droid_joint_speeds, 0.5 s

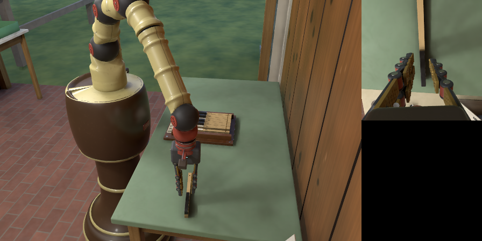R joints 38 35 29 74 0 41 -143, 553 -402 891, 0 0 -100, 96 27 0, 29. Torso joints 281. Base. Camera 832 -1145 1640, -31 80 -52, 94 35 -3

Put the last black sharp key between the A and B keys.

[0.00, -0.01, 0.00, 0.01, 0.00, 0.00, 0.00, 0.78, 0.000, 0.000, 0.000, 0.000]
